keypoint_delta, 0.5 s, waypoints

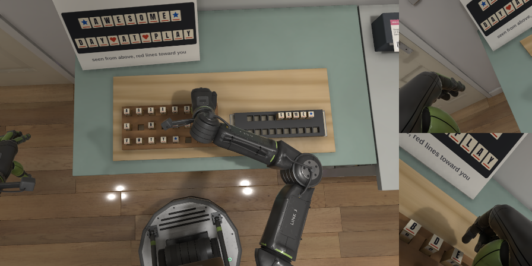R -9 985 239, 0 100 0, -4 0 100, 20, tips 15 22 124, 15 71 126, 6 43 74, -10 40 66, -21 39 59. L -460 817 59, 0 100 0, 20 0 -98, 96, tips 15 12 123, 21 -106 124, 4 -106 125, -13 -107 122, -28 -104 102. Base. Camera 1060, -1 99 15, 100 1 0

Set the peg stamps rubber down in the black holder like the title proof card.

R500517500500499508501500490t500505500i500492499r500500500l500500500 L500500500499501500499500500 B500500500
